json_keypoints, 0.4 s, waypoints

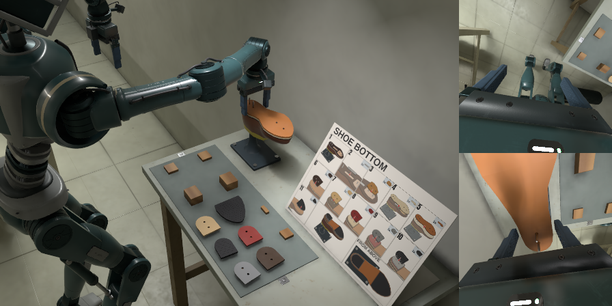R 614 -251 181, 1 1 -100, -98 18 0, 73. L 328 130 316, 0 0 -100, 0 -100 0, 110. Base. Camera -353 -1172 1077, 53 57 -63, 73 -68 0
{"right": {"points": [613.2, -251.9, 301.0, 660.0, -259.2, 181.2, 568.1, -242.4, 180.7]}, "left": {"points": [327.8, 130.2, 436.1, 328.1, 65.2, 316.1, 327.9, 195.2, 316.0]}, "base": [0.0, 0.0, 0.000]}

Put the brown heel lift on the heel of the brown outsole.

{"right": {"points": [613.1, -251.1, 318.9, 659.9, -258.9, 199.1, 567.9, -242.1, 198.6]}, "left": {"points": [327.8, 130.3, 436.2, 328.1, 65.2, 316.2, 327.8, 195.2, 316.2]}, "base": [0.0, 0.2, 0.000]}
